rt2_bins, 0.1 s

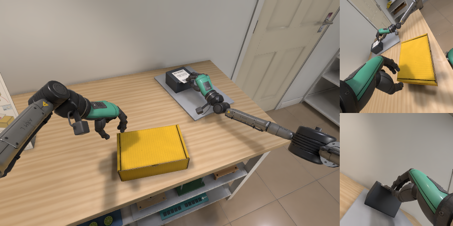R 775 -285 96, 90 2 -43, 43 1 90, 0, tips 15 40 124, 23 53 125, 6 53 125, -10 40 62, -21 40 56. L 595 149 159, 0 -1 -100, -20 98 -1, 33, tips 15 -23 125, 24 -71 125, 6 -71 126, -10 -40 66, -21 -39 60. Base. Camera 208 187 614, 58 -38 -72, -51 -86 3

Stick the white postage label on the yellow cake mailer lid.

0 128 128 132 128 128 128 255 128 128 128 128 128 128 128 128 128 128 128 127 128 128 128 128 128 128 128 128 128 165 128 128 128 128 128 128 128 128 128 128 128 128 128 128 128 128 128 128
